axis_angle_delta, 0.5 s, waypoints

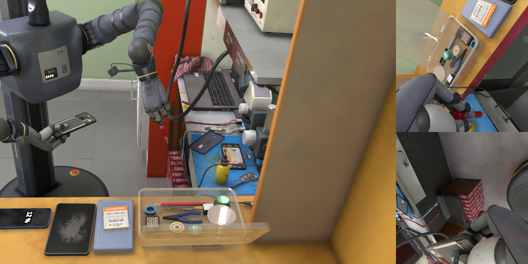R 382 -157 917, 7 99 16, 18 14 -97, 1, tips 15 37 124, 21 53 125, 3 53 126, -12 50 120, -27 49 109. L 629 18 996, 14 45 -88, -69 69 24, 0, tips 15 -41 124, 25 -51 126, 6 -50 124, -10 -42 59, -21 -40 53. Camera 1371 -853 1711, -47 69 -55, 78 61 10

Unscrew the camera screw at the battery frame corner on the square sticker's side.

right position: 0.0 0.0 -3.7; gripper: 0.0; thumb: 0.2 2.9 -1.4; index: -0.2 -2.2 -1.1; middle: 0.1 -0.3 -0.1; ring: 0.1 -0.5 -0.3; little: 0.0 0.0 0.0
left position: 0.0 0.0 -3.6; thumb: 0.1 -0.5 -0.2; index: -0.2 0.5 -0.2; middle: 0.0 0.1 0.0; ring: 0.0 0.0 0.0; little: 0.0 0.0 0.0
